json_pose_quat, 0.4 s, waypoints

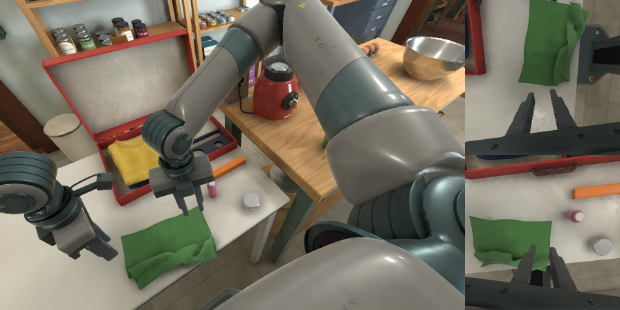R 392 -96 106, -5 0 -100, -24 -97 1, 30. L 409 117 113, -5 0 -100, -98 -17 5, 34. Base. Camera 120 -42 624, 54 -36 -76, -55 -83 0
{"right": {"position": [0.392, -0.096, 0.106], "rotation": [0.004, 0.992, -0.122, -0.027], "gripper": 0.030}, "left": {"position": [0.409, 0.117, 0.113], "rotation": [0.017, 0.764, -0.644, -0.019], "gripper": 0.034}, "base": [0.000, 0.000, 0.000]}

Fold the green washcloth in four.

{"right": {"position": [0.398, -0.098, 0.097], "rotation": [-0.001, 0.998, 0.061, -0.022]}, "left": {"position": [0.425, 0.112, 0.104], "rotation": [0.014, 0.738, -0.674, -0.014], "gripper": 0.032}}
